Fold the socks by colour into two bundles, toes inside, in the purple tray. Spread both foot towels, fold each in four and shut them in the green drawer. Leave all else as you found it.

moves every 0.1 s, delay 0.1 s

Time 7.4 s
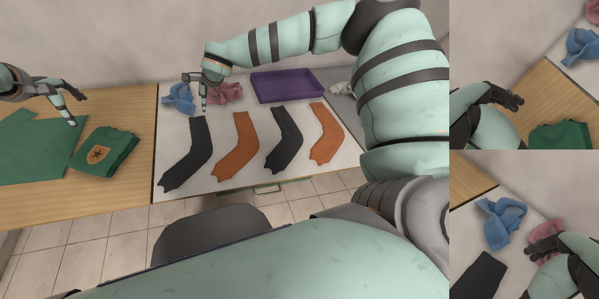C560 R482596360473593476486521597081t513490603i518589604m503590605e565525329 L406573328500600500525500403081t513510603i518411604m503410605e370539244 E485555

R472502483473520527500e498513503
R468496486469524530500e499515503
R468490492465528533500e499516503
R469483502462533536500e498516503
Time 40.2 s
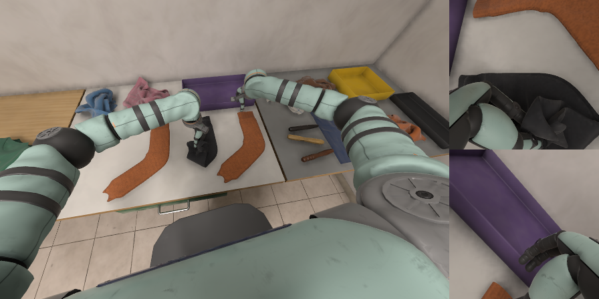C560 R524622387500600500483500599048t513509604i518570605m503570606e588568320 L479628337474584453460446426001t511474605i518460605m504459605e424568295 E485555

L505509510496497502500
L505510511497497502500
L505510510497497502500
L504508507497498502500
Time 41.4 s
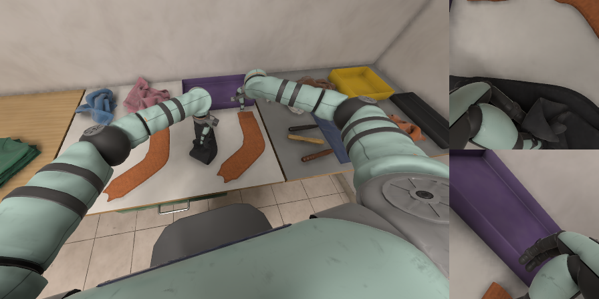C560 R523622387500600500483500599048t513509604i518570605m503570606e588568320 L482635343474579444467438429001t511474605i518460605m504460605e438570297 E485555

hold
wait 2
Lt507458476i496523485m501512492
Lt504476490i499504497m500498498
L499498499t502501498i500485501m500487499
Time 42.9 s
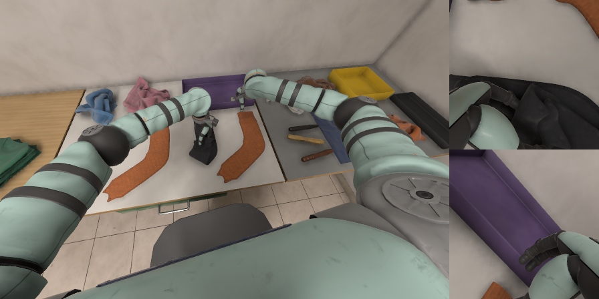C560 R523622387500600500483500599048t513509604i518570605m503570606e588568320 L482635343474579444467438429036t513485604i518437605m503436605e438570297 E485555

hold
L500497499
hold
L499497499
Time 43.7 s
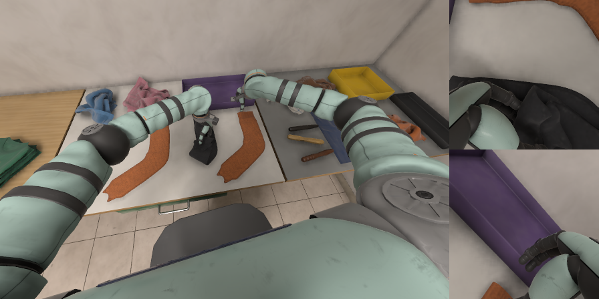C560 R523622387500600500483500599048t513509604i518570605m503570606e588568320 L482633344474579444467438429035t513485604i518437606m503436605e438569297 E485555

L501494502
L501490504
L502487506501500499500
L502484509502500499500
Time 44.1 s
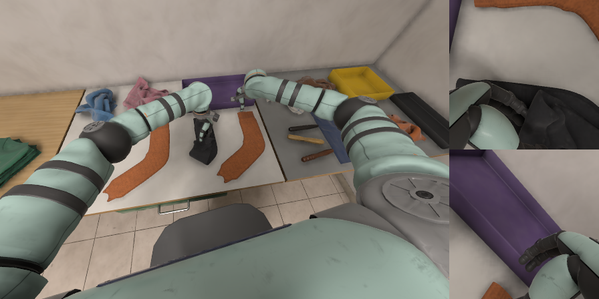C560 R523622387500600500483500599048t513509604i518570605m503570606e588568320 L483630346475579444467439428035t513485604i518437606m503436605e440567298 E485555

L502482510
L502484509502500500500
L502488506502500499500
L500493502
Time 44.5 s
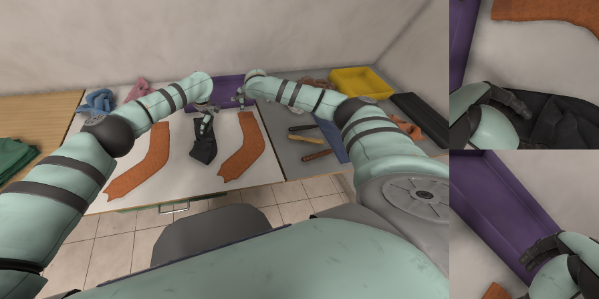C560 R523622387500600500483500599048t513509604i518570605m503570606e588568320 L485624351475581446466441427035t513485604i518437606m503436605e443563299 E485555

L499497499
hold
hold
hold
R497498498t500505500i500495500m500495499 L487494491504500498500
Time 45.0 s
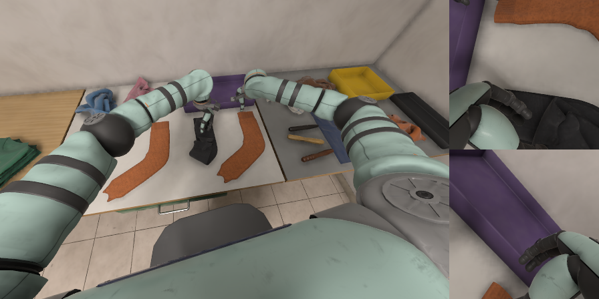C560 R523622387500600500483500599048t513509604i518570605m503570606e588568320 L485624351475581446466441427035t513485604i518437606m503436605e443563299 E485555

R495498498 L473490481509501496500
R492498497t500505500i500495500m500495500 L463488475511502495500
R491498497t500504500i500496500m500496500 L459487472511501495500
R491498497t500504500m500499500e493498504 L460487470511501494500
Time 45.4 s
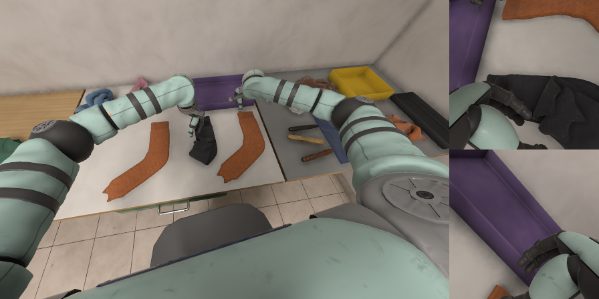C560 R521622386500600500483500599038t513514604i518564605m503564605e586569320 L471620343480590461461456419035t513485604i518437606m503436605e414564293 E485555

R490498497t501517497i500489498m500495499 L462489470510502494500
R484499496t500502500i500499500m500499500 L464492471509502495500
R476500495t501514497i500491498m500494499 L465494472508502496500
R466502493t499493501i500505501m500501501 L466494472507503497500
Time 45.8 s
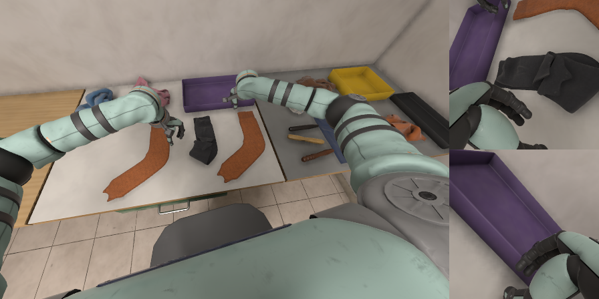C560 R513622385500600500483500599025t513522604i518559604m503561605e581569322 L455616331487596476456472415035t513485604i518437606m503436605e391565277 E485555

R458503492i500504501 L467495471506503497500
R454505491500500500500 L468496470506503496500
R454507491499500500500m500501500 L469496471506503496500
R458508491 L472497474506502496500
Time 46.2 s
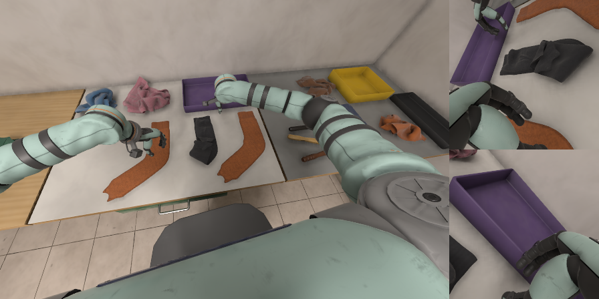C560 R494626382500600499483501599032t512517604i518562605m503562605e565573325 L441615319492599486450484415035t513485604i518437606m503436605e377564257 E485555

R463510492500500500500 L474497477507501496500
R471518494499500500500 L477498480508500495500
R479523496498500500500e471505494 L481499483508500495500
R490515497 L489499490505500497500
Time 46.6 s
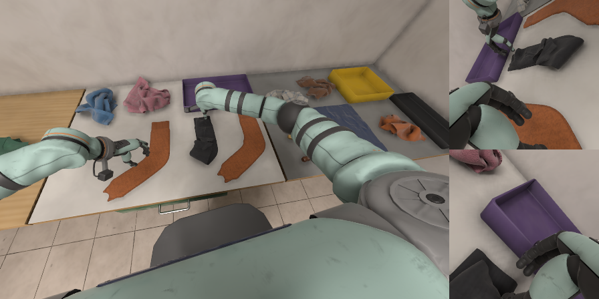C560 R480634380501600496484504599033t512517604i518562605m503562605e550576324 L431615311499600498449498414035t513485604i518437606m503436605e370560238 E485555

hold
R502500500 L502499500500500500500
hold
R501498499
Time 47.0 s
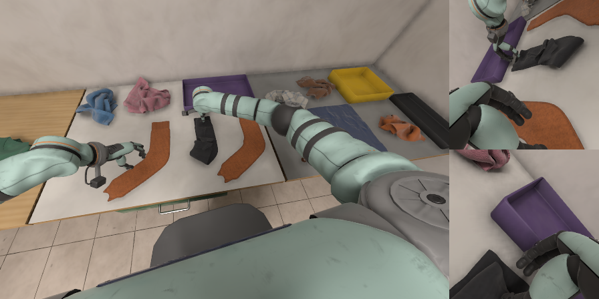C560 R479635380501600496483504599033t512517604i518562605m503562605e548576323 L430615310500600500449500414035t513485604i518437606m503436605e369559236 E485555

hold
hold
R502498499
L502498500
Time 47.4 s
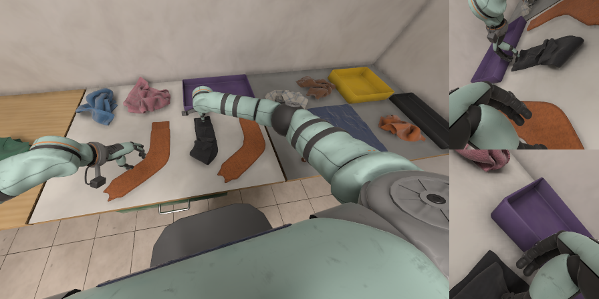C560 R480635380501600496483504599033t512517604i518562605m503562605e549576323 L430615310500600500449500414035t513485604i518437606m503436605e370559236 E485555

hold
L502499499
hold
hold
R502500499
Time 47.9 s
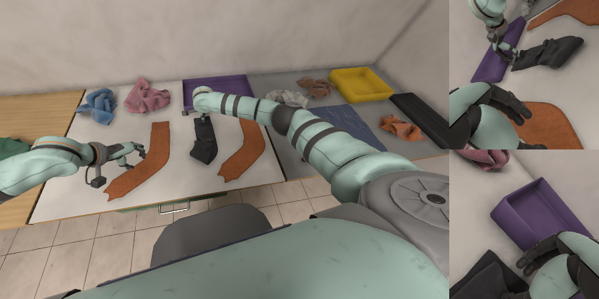C560 R480635380501600496483504599033t512517604i518562605m503562605e549576323 L430615310500600500449500414035t513485604i518437606m503436605e369559237 E485555

R502503499
R501505499
R501506499
R501505499
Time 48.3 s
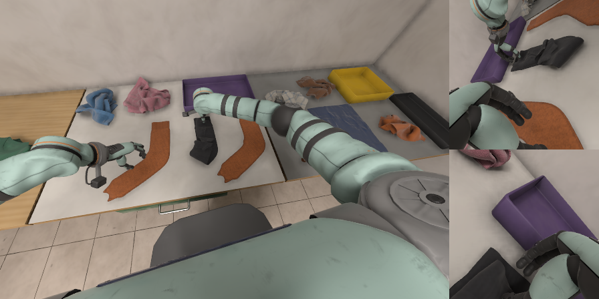C560 R480637380501600496483504599033t512517604i518562605m503562605e548577323 L430615310500600500449500414035t513485604i518437606m503436605e369559237 E485555

R501504499
hold
hold
hold
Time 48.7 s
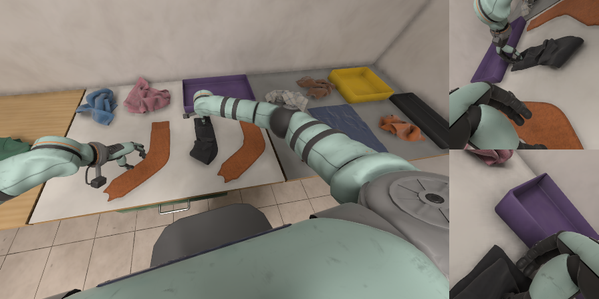C560 R480639380500600496483504599033t512517604i518562605m503562605e548578323 L430615311500600500449500414035t513485604i518437606m503436605e369560237 E485555

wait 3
Rt500505500i500495500m500496500
R501500498
R501500497i500494500m500495500
R502500497t501504500i500494500m500496500
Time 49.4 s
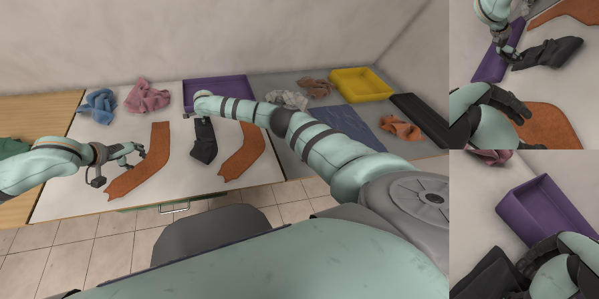C560 R480639380501600496483504599027t512519604i518558605m503559605e548578323 L430615311500600500449500414035t513485604i518437606m503436605e369559237 E485555

R502500498t501504500i500494500m500496500
R502500498t501504500i500494500m500496500
R502500497t500504500i500494500m500496500
R502500497t500505500i500494500m500496500
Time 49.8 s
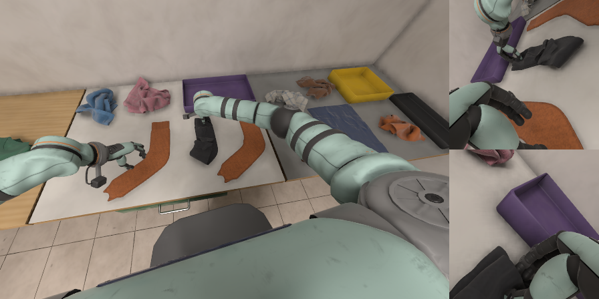C560 R480639379501600496483504599018t512522604i518552606m504554605e549578323 L430615311500600500449500414035t513485604i518437606m503436605e369560237 E485555

R502500497i500494500m500496500
R502501497t500505500i500493500m500496500
R502501497t500505500i500493499m500496500
R502501497t501505500i500493498m500495500
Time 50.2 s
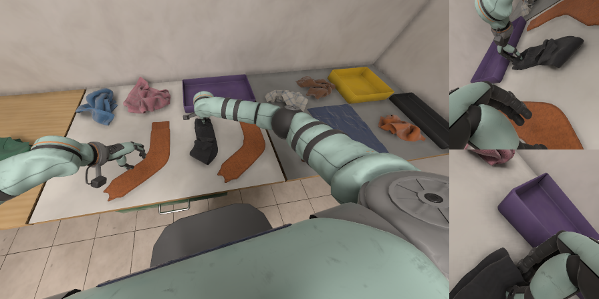C560 R480639378500600496483504599009t512526605i518546606m504550605e549579323 L430615311500600500449500414035t513485604i518437606m503436605e369560237 E485555

R502501498t501506500i500493498m500495500
R502501498t501506500m500495500
Rt501502500m500495500
Ri499498499m500494499
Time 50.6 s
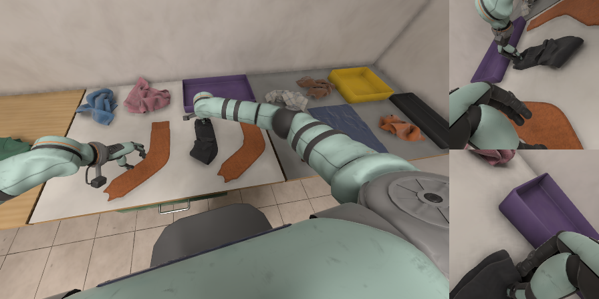C560 R480639377500600496483504599003t512529605i518542606m503546606e550579323 L430615311500600500449500414035t513485604i518437606m503436605e369560237 E485555

Rm500493499
Rt500505499i499497499m500498499
Rt502517495i499491496m500496497
Rt504531487i498482491m501491494
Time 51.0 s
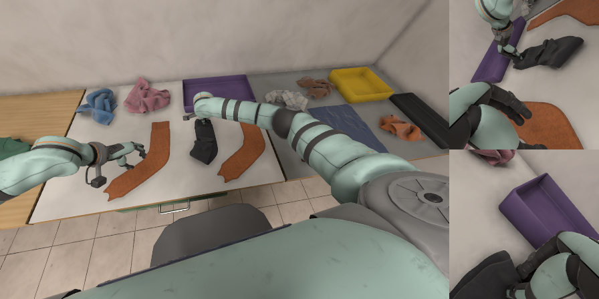C560 R480639377500600496483504599002t512528605i518542605m503543606e550579323 L430615311500600500449500414035t513485604i518437606m503436605e369560237 E485555

Rt506542475i496473483m501486491
Rt507543473i496471482m502485491
R502499498501500500500
R502493496503500501500
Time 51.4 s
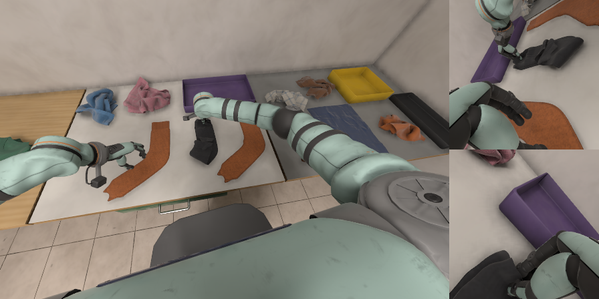C560 R480639377500600497483503599000t512530605i518541605m503544606e550579323 L430615311500600500449500414035t513485604i518437606m503436605e369560237 E485555

R502487494505500501500m502484490
R502483492506500501500i495471481
R502482491506500501500
R502482490506500501500
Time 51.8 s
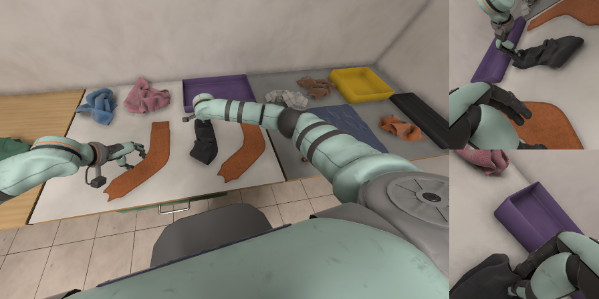C560 R480633374499600505483495598000t512530605i518541605m503544606e555579323 L430615310500600500449500414035t513485604i518437606m503436605e369559237 E485555

R503483488505500501500
R503483487505499501500e509497502
R502483486505499501500
R502485484505499501500
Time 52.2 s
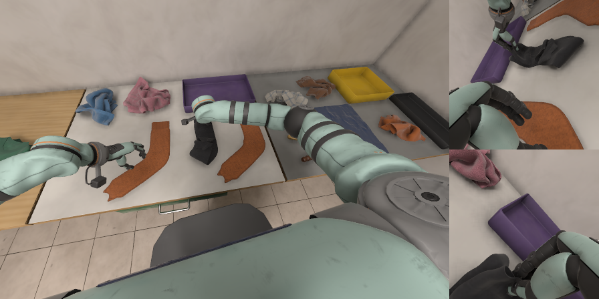C560 R481625369497599514483486598000t512530605i518541605m503544606e559578323 L430615310500600500449500414035t513485604i518437606m503436605e369559237 E485555

R503487483505499501500
R503489482506499501500
R503491481506500501500
R503492480506500501500
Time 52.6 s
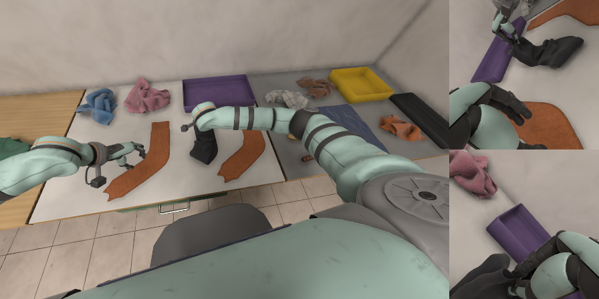C560 R482621362495597522482477596000t512530605i518541605m503544606e563581322 L430615310500600500449500414035t513485604i518437606m503436605e369559237 E485555

R503493481506499501500e505505497
R503493482506499501500e504503498
R503495487
R502497494502500500500
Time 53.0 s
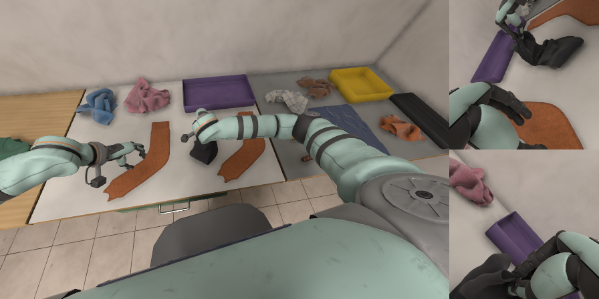C560 R482618355494595530481470593000t512530605i518541605m503544606e565583320 L430615311500600500449500414035t513485604i518437606m503436605e369559237 E485555

R501498498
R501499499500500500500
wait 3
R501499500
hold
hold
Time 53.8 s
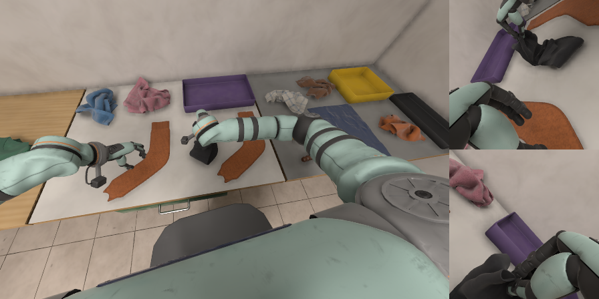C560 R482618354494595530481469593000t512530605i518541605m503544606e565583320 L430615311500600500449500414035t513485604i518437606m503436605e369559237 E485555

R502501491502499501500
R503503482504499501500
R504503477505499501500
R504504474505498501500
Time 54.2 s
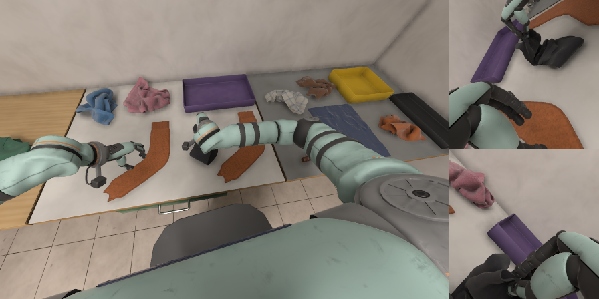C560 R483620348493593535481464591000t512530605i518541605m503544606e566587317 L430615311500600500449500414035t513485604i518437606m503436605e369559237 E485555

R503506474506498501500e503512491
R503507475506499502500e502511491
R503509477505499502500
R504512477504498501500
